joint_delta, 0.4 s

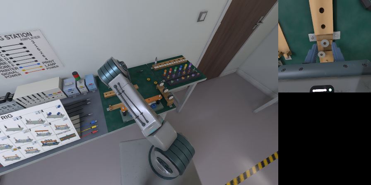R joints -37 62 -34 78 39 52 70, 645 180 47, -1 0 -100, 97 22 -1, 36. Torso joints 567. Base. Head -9 52. Camera -1 139 772, 61 -9 -78, -15 -99 0

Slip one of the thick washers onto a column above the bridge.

R498503497500507497496500 B500500500 E501500
